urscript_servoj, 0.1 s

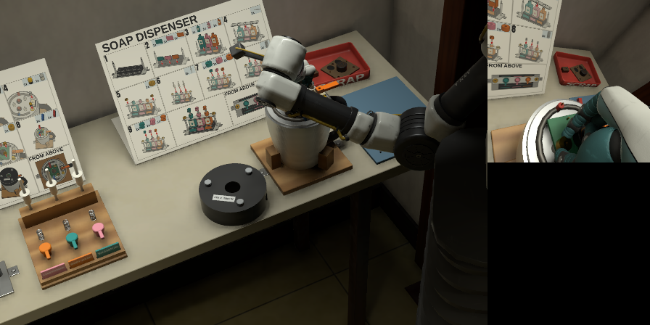R joints 25 0 91 -39 -109 83, 470 -341 1003, 11 0 -99, -11 -99 -1, 4, tips 14 34 123, 16 61 125, 7 44 66, -10 41 58, -21 40 53. Torso joints 452. Base. Camera 202 1001 2150, 19 -69 -70, -98 -20 -7
servoj([0.4323, 0.0085, 1.5912, -0.6838, -1.9051, 1.4473])
rq_move(245)
set_thumb([0.014, 0.034, 0.123])
set_index([0.016, 0.061, 0.125])
set_middle([0.007, 0.044, 0.066])
set_ring([-0.010, 0.041, 0.058])
set_little([-0.021, 0.040, 0.053])
set_torso([0.452])
set_base([0.000, 0.000, 0.0000])

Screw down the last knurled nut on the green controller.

servoj([0.4129, 0.0134, 1.6300, -0.6692, -1.8768, 1.3710])
rq_move(242)
set_thumb([0.015, 0.032, 0.123])
set_index([0.016, 0.062, 0.125])
set_middle([0.007, 0.044, 0.067])
set_ring([-0.010, 0.040, 0.059])
set_little([-0.021, 0.040, 0.054])
set_base([0.000, 0.000, -0.0001])
